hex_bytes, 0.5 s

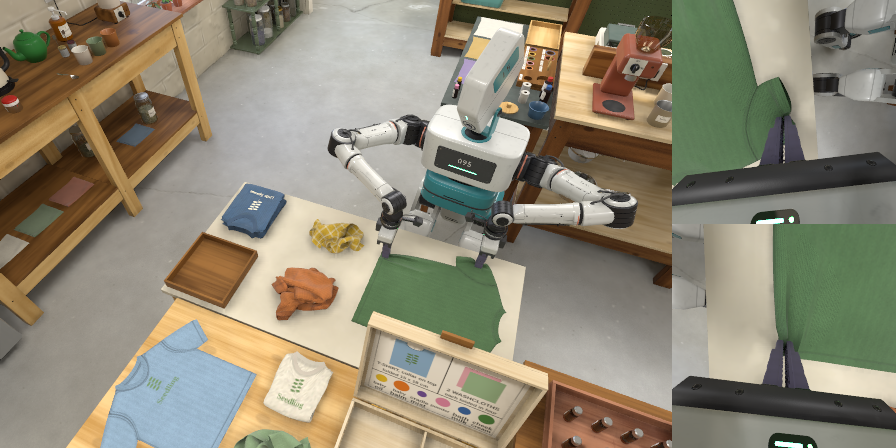R 178 1204 880, 0 100 0, -38 0 -93, 5. L 496 1203 837, -1 100 0, 37 1 93, 4. Base. Camera 2018, 0 76 64, 100 0 0

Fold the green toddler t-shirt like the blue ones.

7FA6BC7CF8007FC7FFF737FF9467D38017F27FAF73800800800
